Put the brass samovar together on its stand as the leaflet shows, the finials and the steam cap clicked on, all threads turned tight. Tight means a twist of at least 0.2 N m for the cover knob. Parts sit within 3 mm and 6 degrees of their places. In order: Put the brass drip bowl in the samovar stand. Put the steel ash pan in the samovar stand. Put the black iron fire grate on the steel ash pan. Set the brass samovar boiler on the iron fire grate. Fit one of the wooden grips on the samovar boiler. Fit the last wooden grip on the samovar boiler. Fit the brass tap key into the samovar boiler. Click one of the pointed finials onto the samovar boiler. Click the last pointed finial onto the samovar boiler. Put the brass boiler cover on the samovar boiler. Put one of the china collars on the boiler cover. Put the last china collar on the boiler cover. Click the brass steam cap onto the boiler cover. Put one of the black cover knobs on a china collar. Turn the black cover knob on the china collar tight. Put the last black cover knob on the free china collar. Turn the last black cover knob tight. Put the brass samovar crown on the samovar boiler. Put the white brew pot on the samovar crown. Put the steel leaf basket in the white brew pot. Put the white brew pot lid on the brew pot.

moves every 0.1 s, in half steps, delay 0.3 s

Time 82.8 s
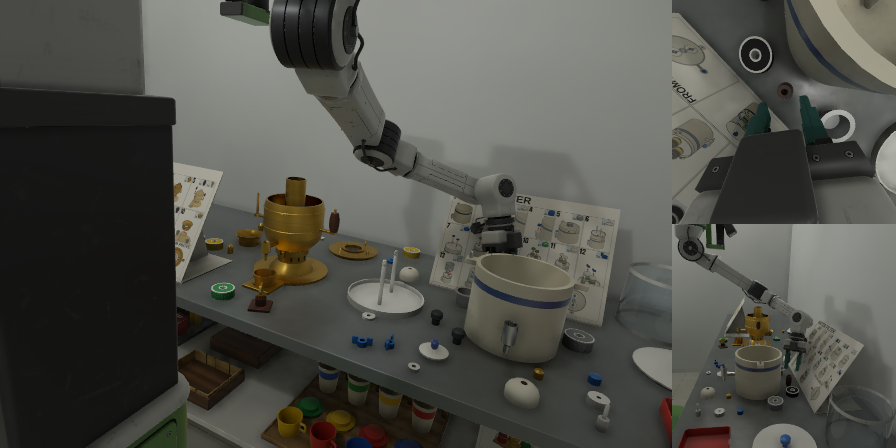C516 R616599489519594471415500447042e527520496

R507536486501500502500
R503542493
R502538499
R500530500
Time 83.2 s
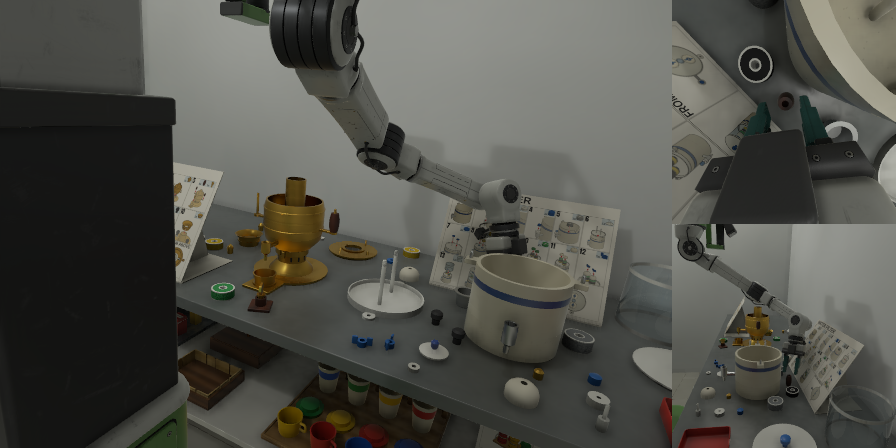C516 R618602485518594471415500447042e529521494

R499522498
R500510500
hold
hold
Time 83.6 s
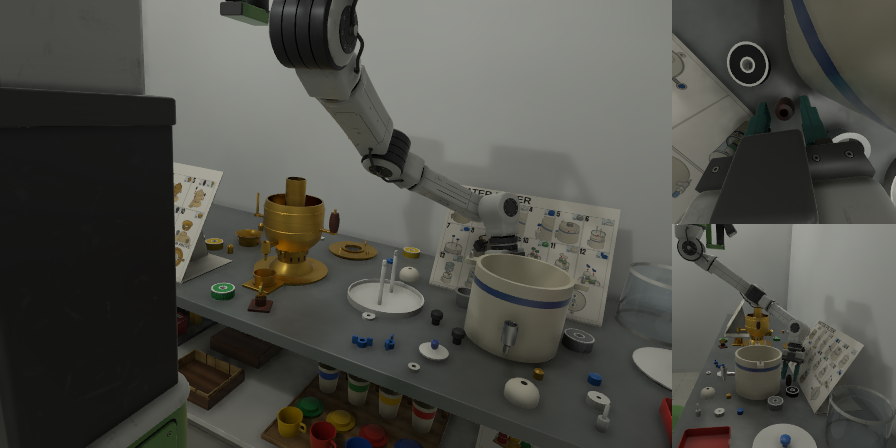C516 R618610485518594471415500447042e532525490

R500500500500500500460
R500500500500500500460
R499500498500500500460
hold
R500498500500500500467
R500498500
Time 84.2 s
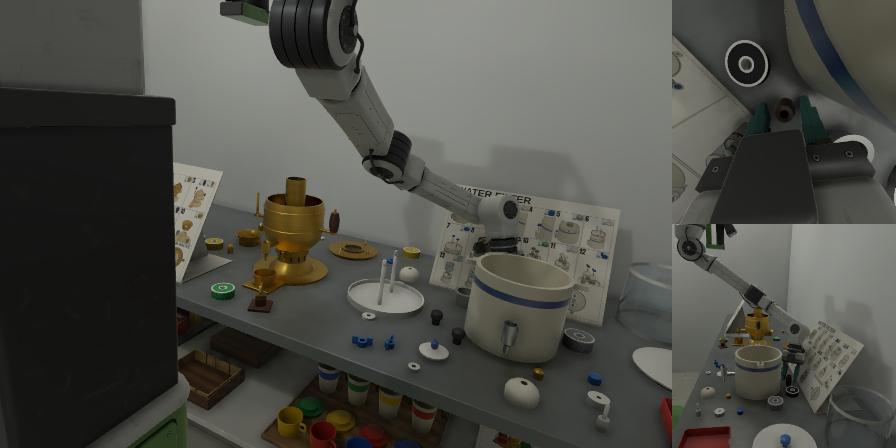C516 R619611485518594471415500447042e532525489

hold
hold
hold
hold
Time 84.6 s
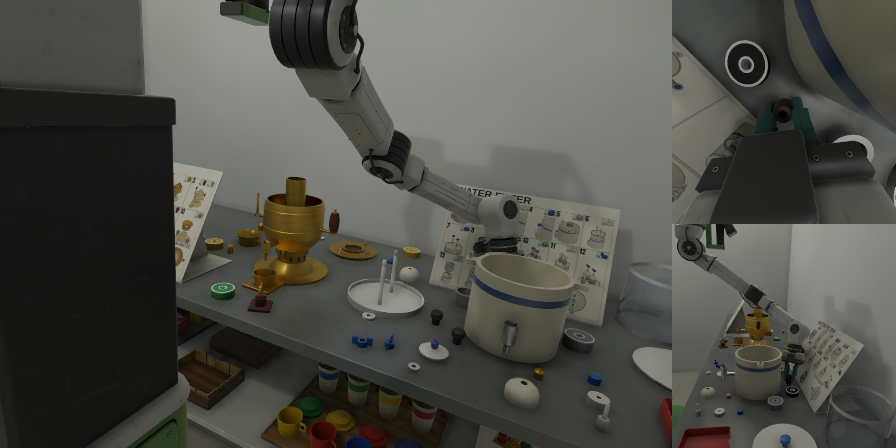C516 R618611485518594471415500447025e532525489

hold
R500482500
R498460501
R495432503e477468537
R488412503e471458546
R480398506e462456547
R472394509e457458544
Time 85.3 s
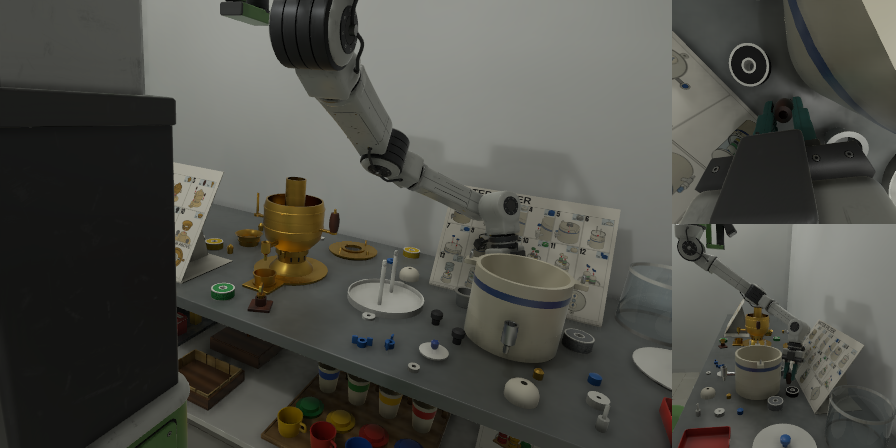C516 R618607485518594471415500447025e530524491

R460400512e449460542
R446410517e440462540
R426428523e424472537
R411444529e410480532
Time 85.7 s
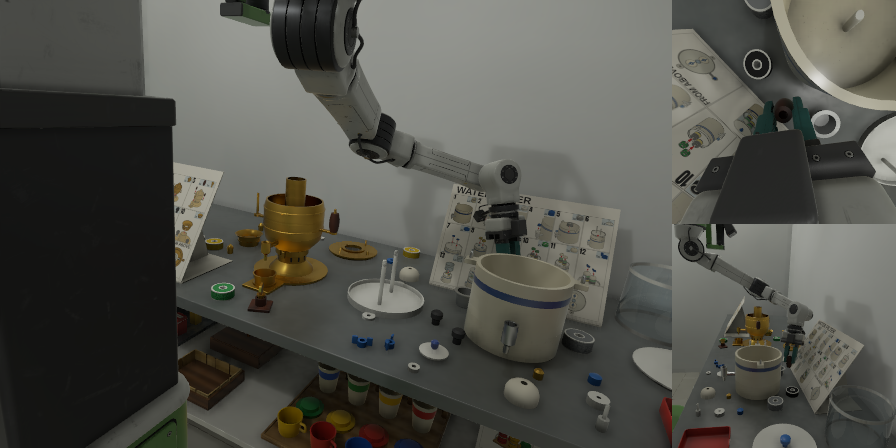C516 R614587486518594472415501447025e523515501

R403458532e403486524
R401466533e400488517
R400470534e401488511
R400470534e400486505
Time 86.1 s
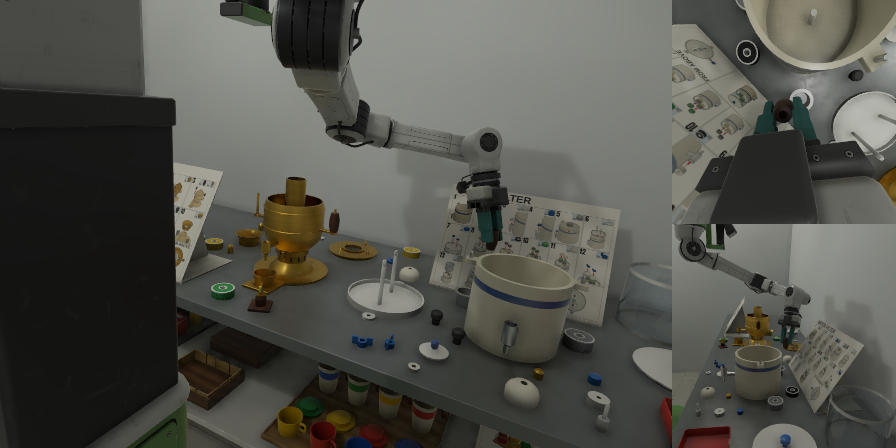C516 R600571491518594472415501447025e507509509

R399468532e401486499
R399468532e402484494
R400470534e406484489
R400470534e408482485
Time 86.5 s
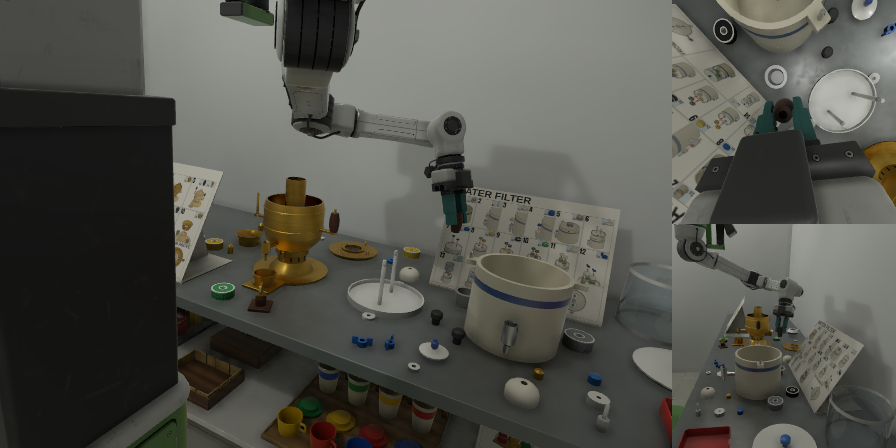C516 R579564498518594472415501447025e485506511

R400468534e409482479
R400468534e411478476
R401468533e416478472
R400470531e420480467
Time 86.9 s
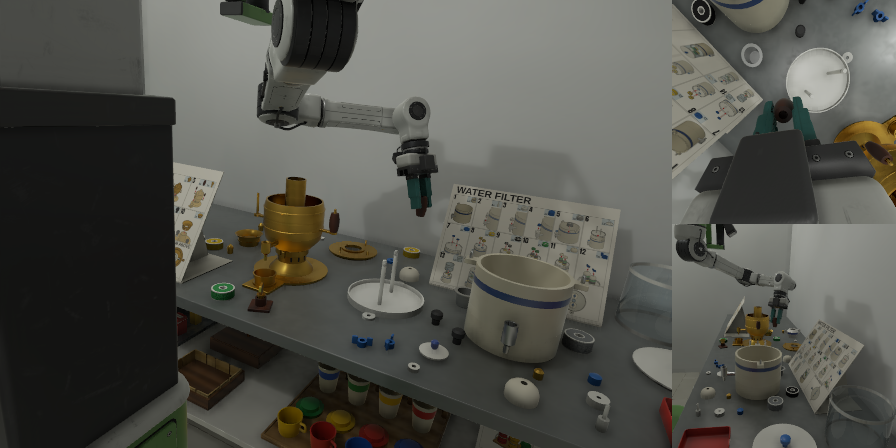C516 R555557506518594472415500447025e460502508

R401470533e426480465
R400468534e429476463
R400470534e434474463
R401470533e441476463
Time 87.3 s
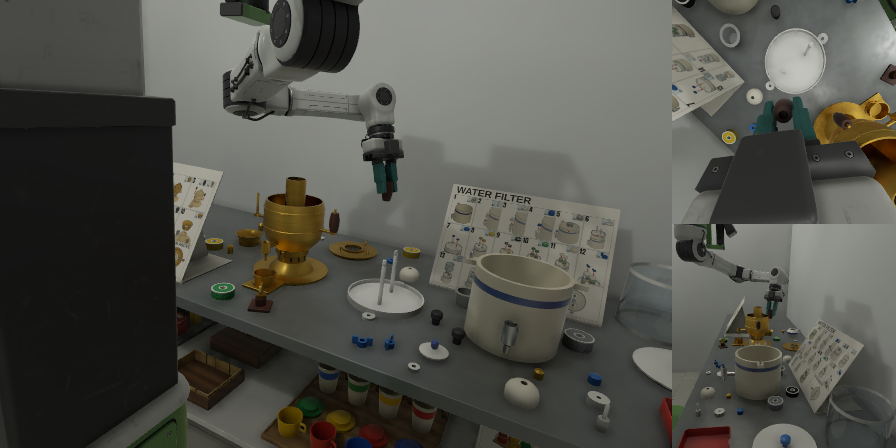C516 R536551512518594471415500447025e447498503

R401470533e444478460
R401468533e450478461
R400468534e453474462
R400472531e459476465
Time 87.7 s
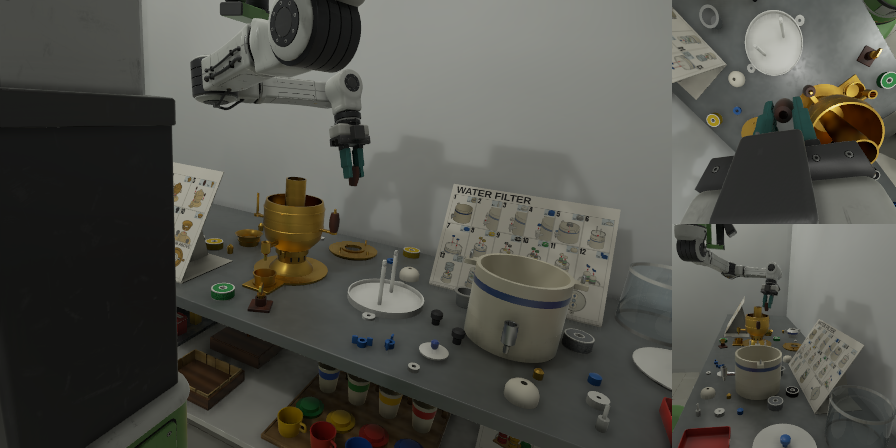C516 R514545519518594471415500447025e432493495

R399478532e466480467
R400488534e470482470
R406502532500500500500e475486474
R411514529e481494479
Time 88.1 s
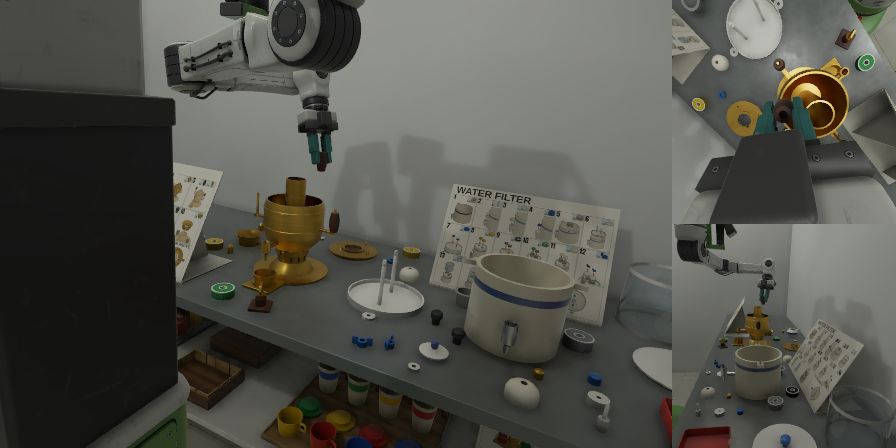C516 R490538527518594471415500447025e420488485

R415534528e488508482
R417552527e493518486
R421560527e496518491
R429560524
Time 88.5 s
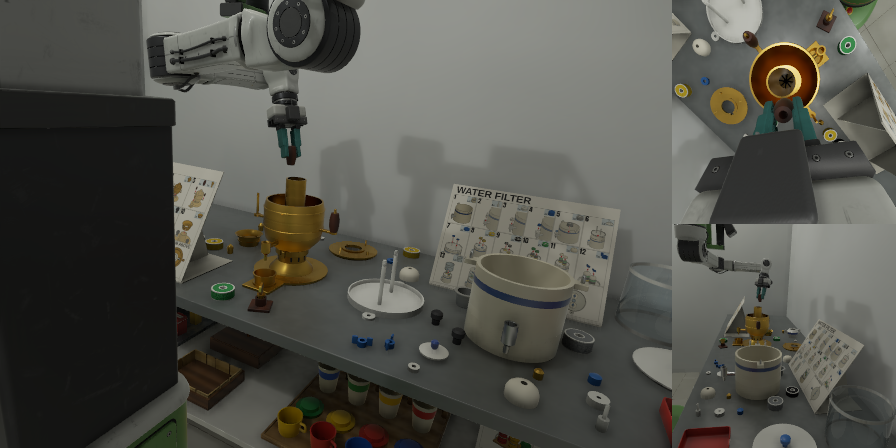C516 R473538533519594471415500447025e417486481

R454554514
R480544506
R494526502
hold
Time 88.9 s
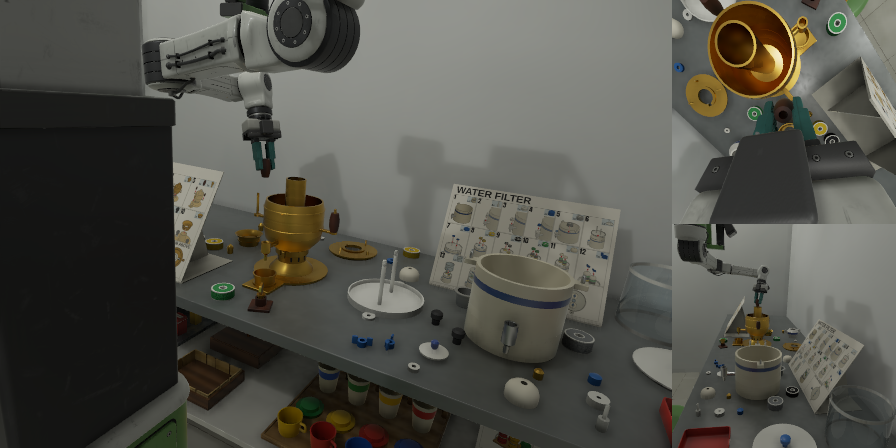C516 R456550538519594471415500447025e416490478

hold
hold
hold
R500504500
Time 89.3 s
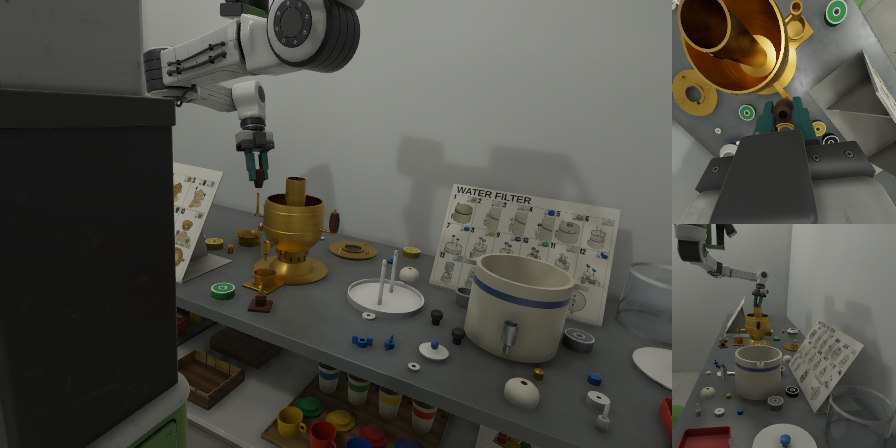C516 R453556539518594471415500447025e416493478

R501510502
R501514502
R500516500
R502514499
R502510499
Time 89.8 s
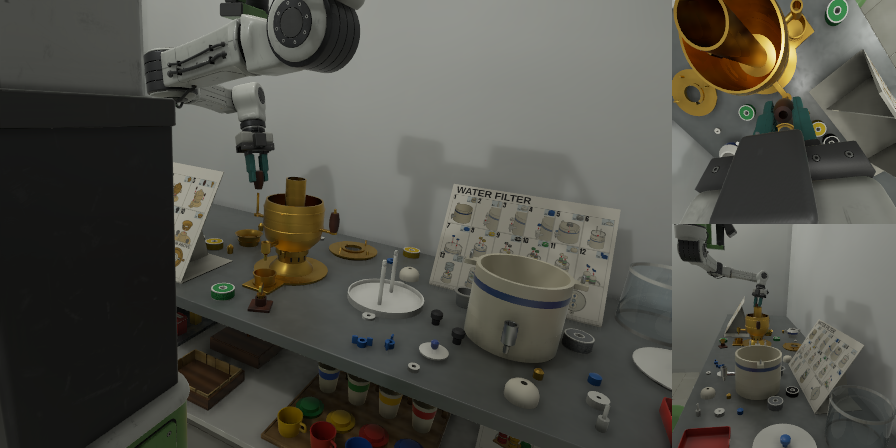C516 R453558539518594471415500447025e416494478

R500506500
R500508500
R500510500
R500510500
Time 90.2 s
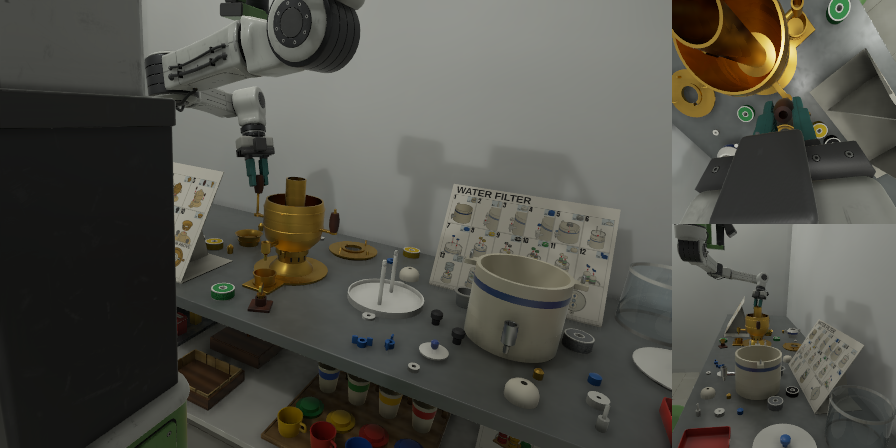C516 R453560539518594471415500447025e417495478

hold
hold
hold
R500514500
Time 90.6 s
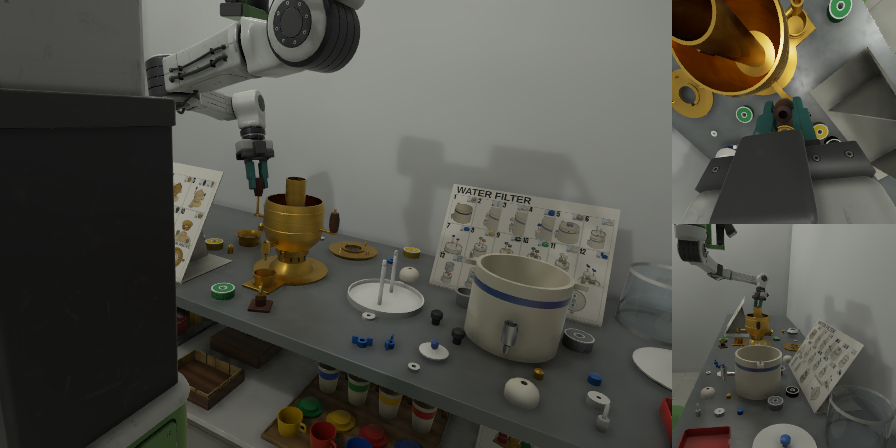C516 R453563539518594471415500447025e417497478

R500528500
R502536499e507512503
R502536499
R500536500
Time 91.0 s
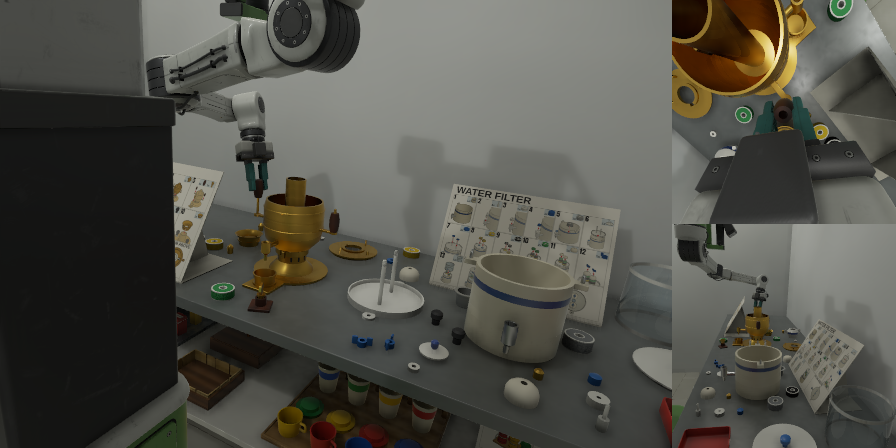C516 R453565539518594471415500447025e417497478

R500534500
R500524500
R500516500
hold
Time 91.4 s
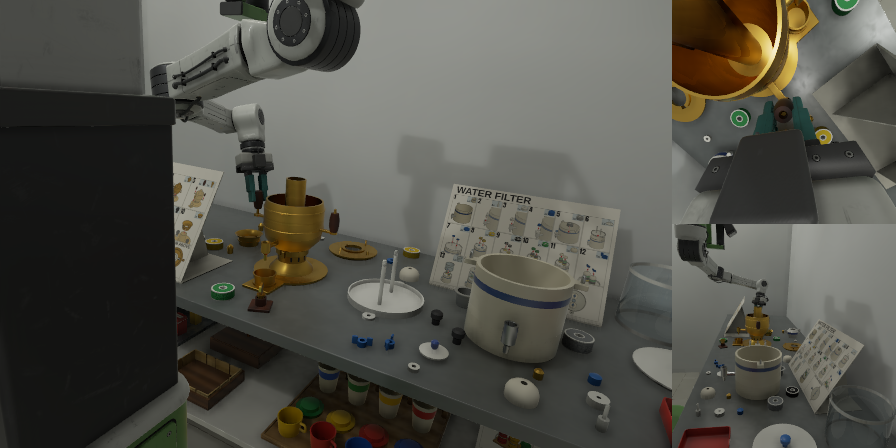C516 R453572539518594471415500447025e419501478

R500502500500500500510
hold
hold
hold
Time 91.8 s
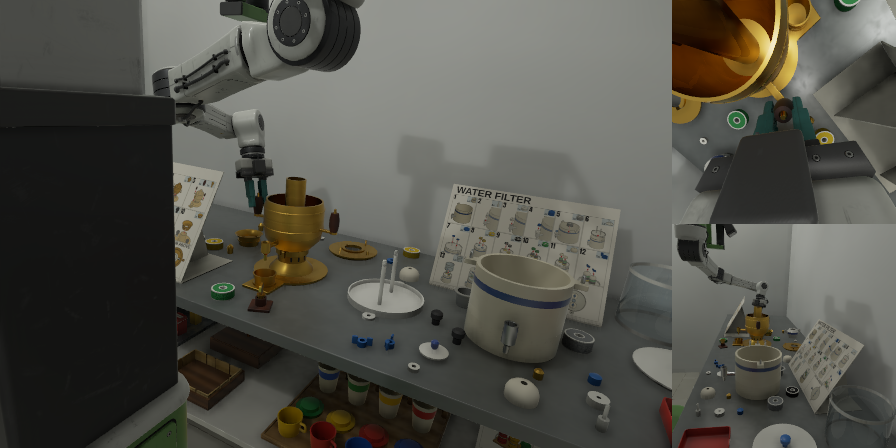C516 R453575539518594471415500447024e420503479

hold
hold
hold
hold
R500476500
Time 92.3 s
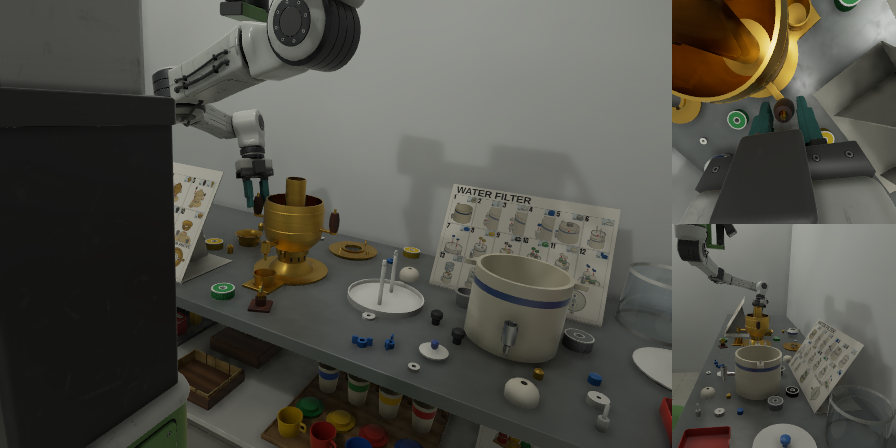C516 R453575539518594471415500447034e420503479

R502452499500500500490
R504426495e482462495
R511412488e478452493
R526410470501504502500
R542418452501506502500
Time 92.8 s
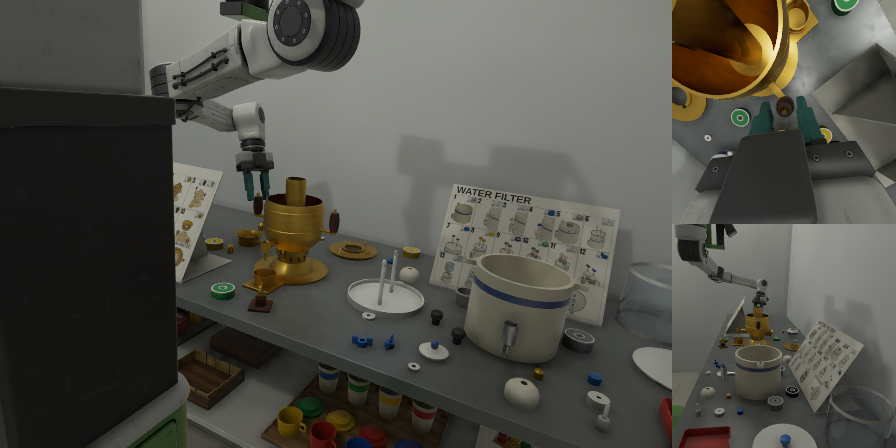C516 R454566539518594471415500447034e418498478

R553422443503506501500
R557428438503506501500
R562448431503508501500e486480483
R571470426501508502500e489486488
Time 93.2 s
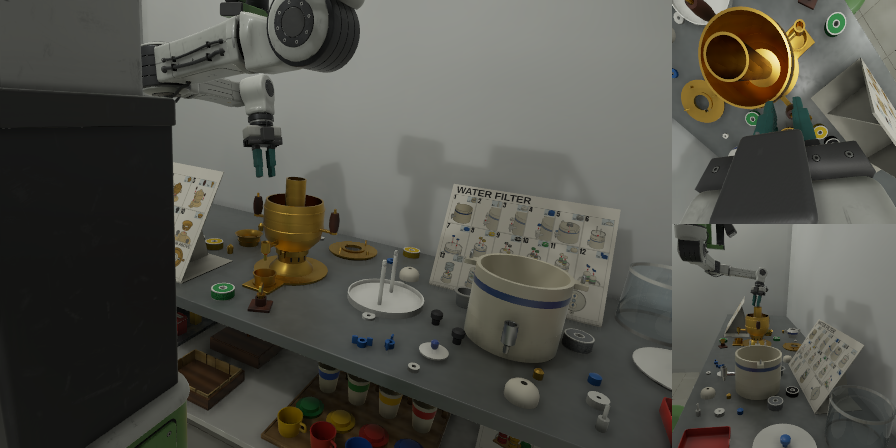C516 R460550532516595472414500449024e414492475

R578490430501506502500
R581504441503506501500
R591514460503506501500
R602518477503508501500e544518557
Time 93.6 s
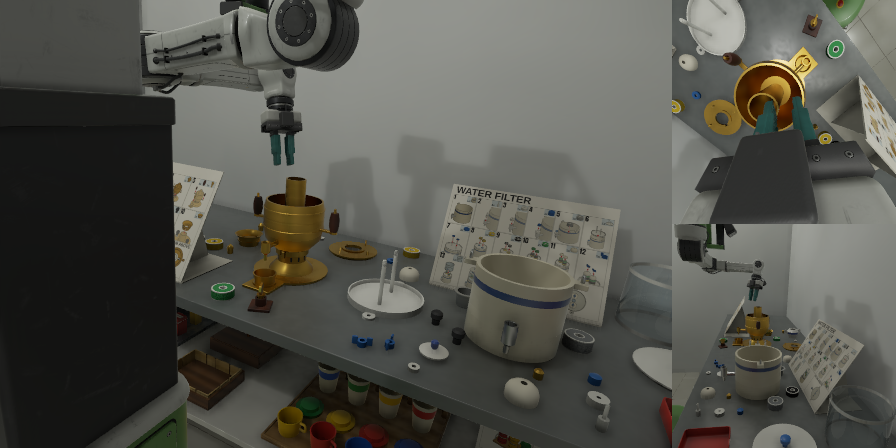C516 R474541517513596474411500454024e411487471

R609522487503508501500e557514570
R609520487503506501500e561514570
R609520482503506501500e571514570
R607520476503506501500
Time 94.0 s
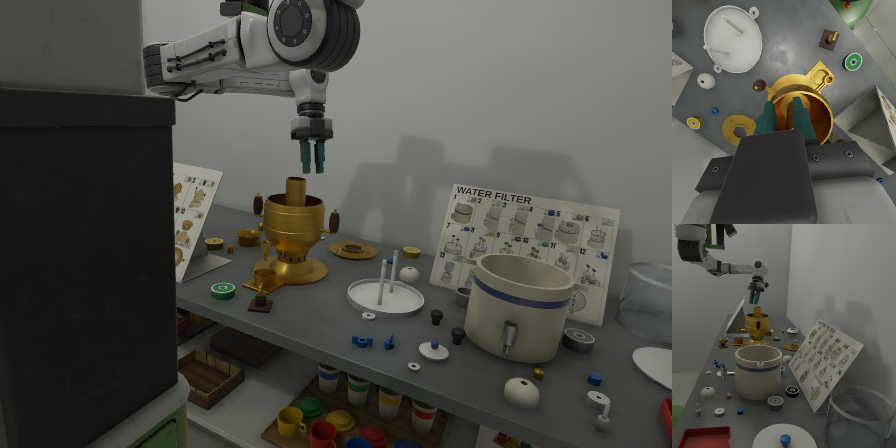C516 R494544510511596476409500458024e416491478

R604520468504506499500
R602520462506508501500
R600520454504508502500e586514553
R598520448503506501500e590512548
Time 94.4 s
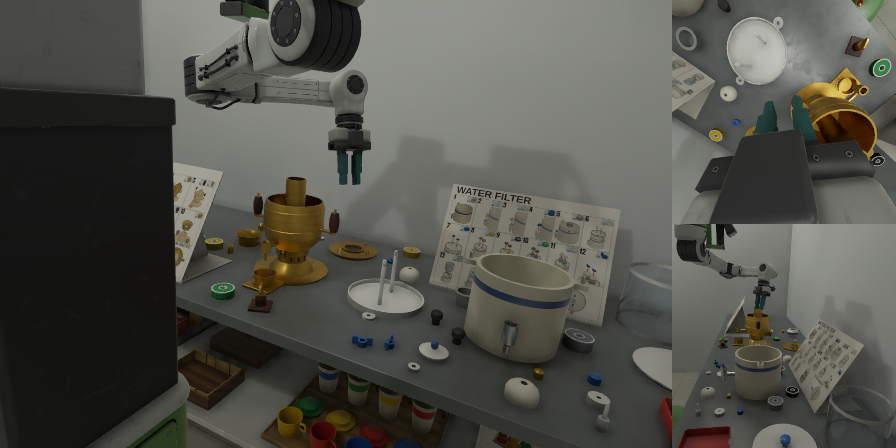C516 R517548506509597477407500463024e431494493

R592520443504506499500
R587520436504506499500
R584520431504506499500
R579520425503508501500
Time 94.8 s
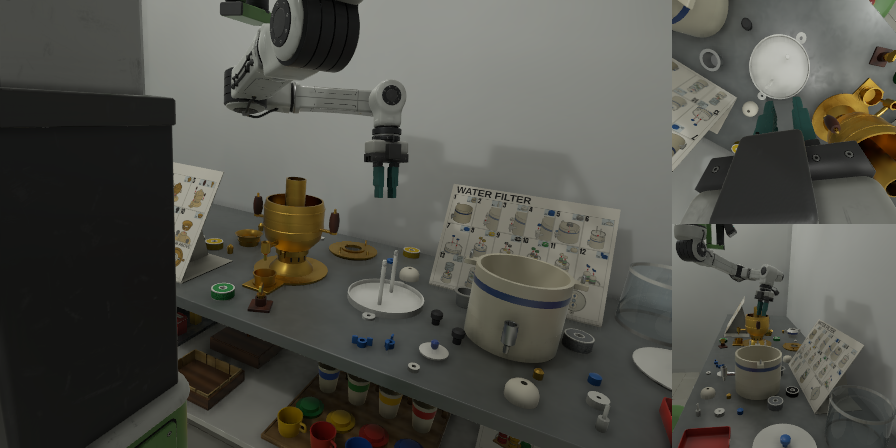C516 R538553496507598480405500468024e449497505

R573520419504508502500e602514518
R568520415506506501500e604512512
R562520410504506499500e603516503
R555518407503508501500
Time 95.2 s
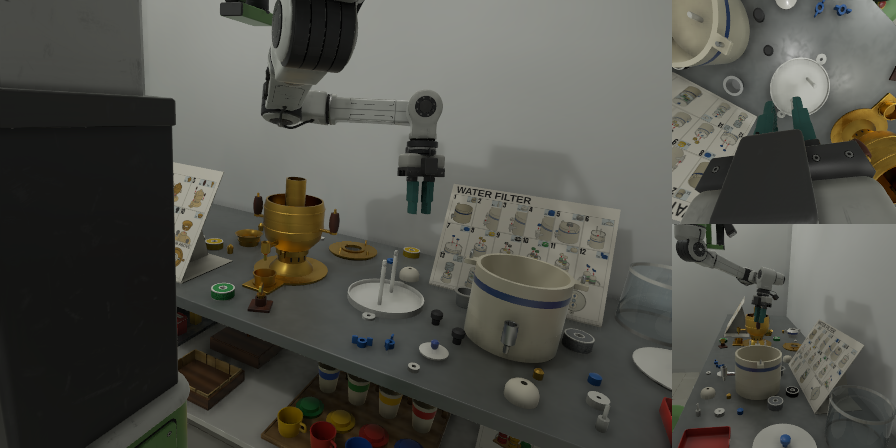C516 R556558480505598482404500473024e470502511

R549518404503508501500
R544520400504506499500
R536520396504506499500
R529520393503508501500
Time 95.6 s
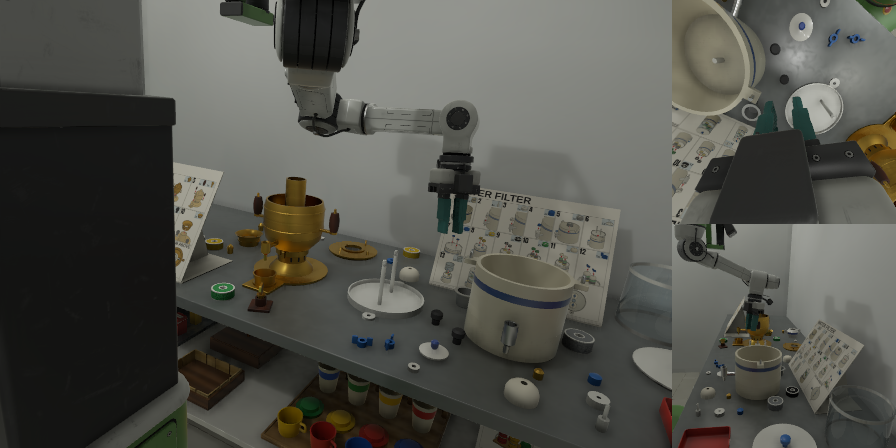C516 R568562461503599485403500478024e492506512

R522522393503508501500
R515524393504506499500
R508526393504506499500
R505526393503506501500e583524441
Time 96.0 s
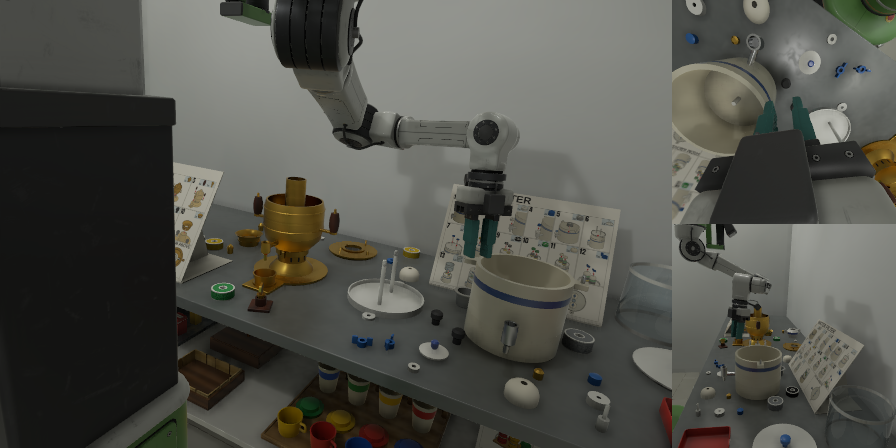C516 R576566439502599488401500483024e514511506

R509528392503508501500
R519528396504508499500
R536528403504506499500
R556528411503506501500
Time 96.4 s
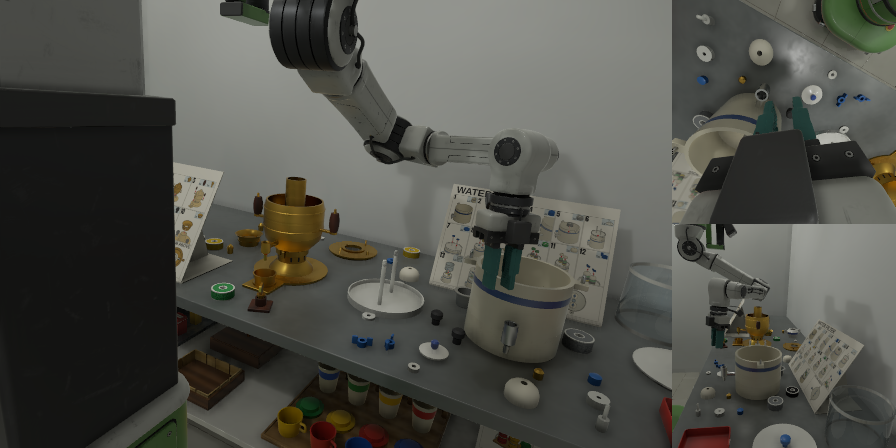C516 R578572416501600491401500487024e533517495

R568528418503508501500
R572526420503508498500e567494414
R574526421503506498500e562490410
R577526421503506498500e556490404
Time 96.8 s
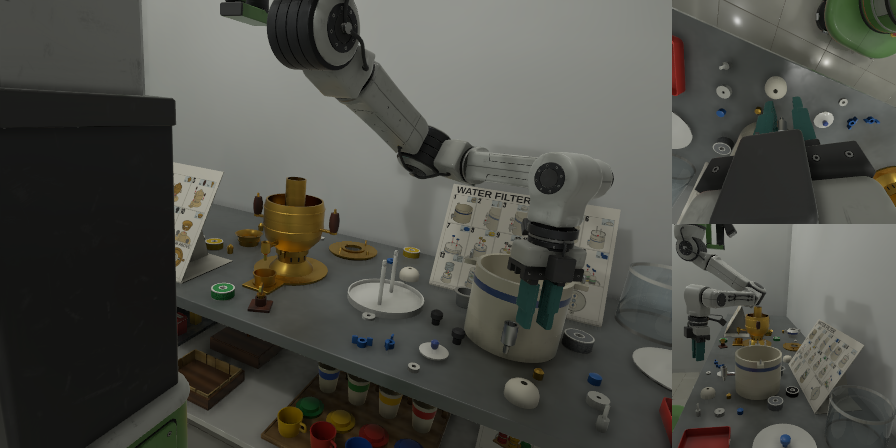C516 R587579396500600494400499493024e550521477

R577526421502508499500e549488402
R577524424502508499500
R575524425503506498500
R570522429503506498500
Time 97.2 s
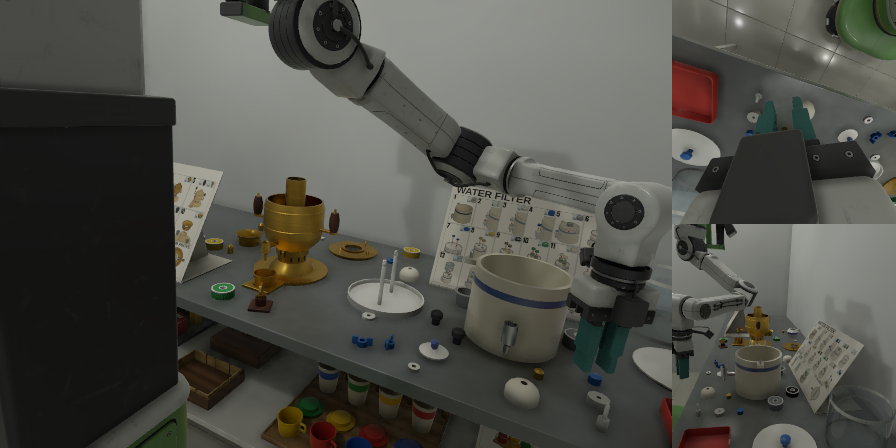C516 R603585379500600497400499498024e564519457

R556516443
R540510463501504497500
R522506483
hold
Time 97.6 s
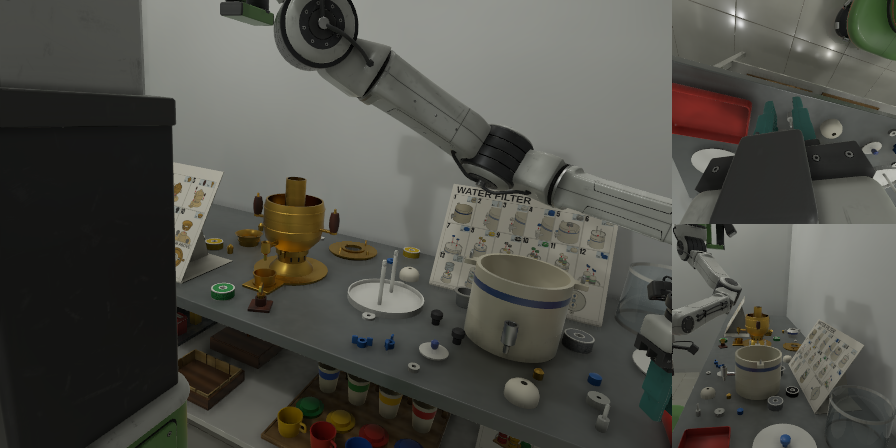C516 R617590363499600500400499503024e572517434

R503498501
hold
hold
R501500502
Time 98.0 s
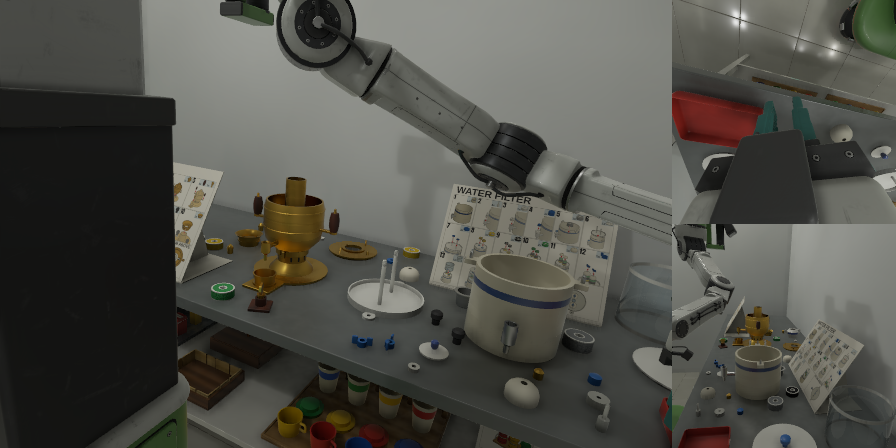C516 R621591360500600500400500504024e573515425

hold
R502500503
hold
hold
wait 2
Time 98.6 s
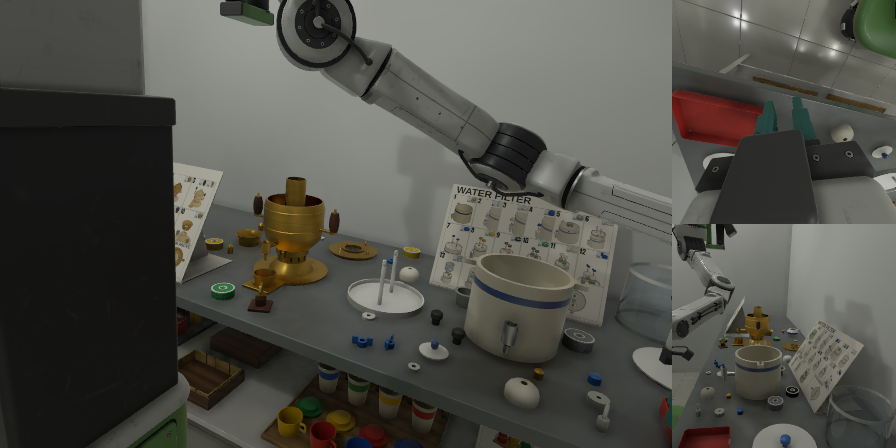C516 R621591360500600500400500504024e573515425

B500505500
B501512500
B502517500
B503523500
B504529500
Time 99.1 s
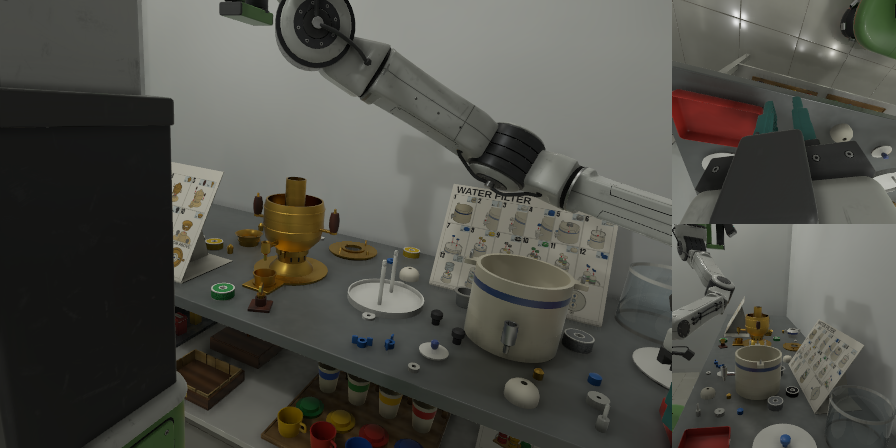C516 R620591361500600500400500504024e572515426

B504534500
B505539499
R499500498 B506544499
B506550500
